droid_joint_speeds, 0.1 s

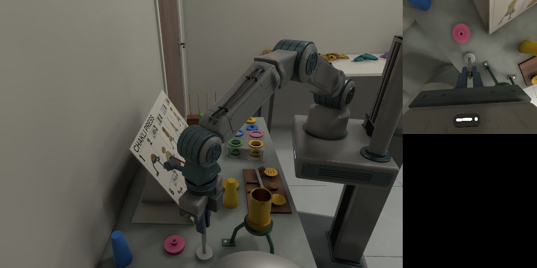R joints -58 56 1 56 -1 68 77, 410 578 113, 0 0 -100, -29 -96 0, 11. Torso joints 524. Base. Camera 291 984 607, 24 -83 -50, -97 -25 -4

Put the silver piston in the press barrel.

[0.01, -0.06, 0.03, -0.06, -0.02, 0.13, -0.12, 1.00, 0.001, 0.000, 0.000, 0.00]
